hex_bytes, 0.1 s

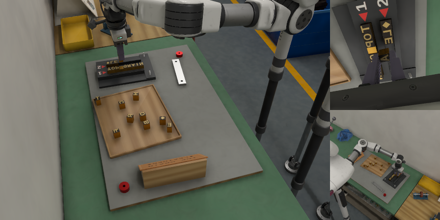R -185 689 1038, 0 100 1, -27 -1 96, 18. Base. Camera 772, -2 68 73, 100 3 0

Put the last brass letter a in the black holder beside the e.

8098198057FA80282EFF9800800800
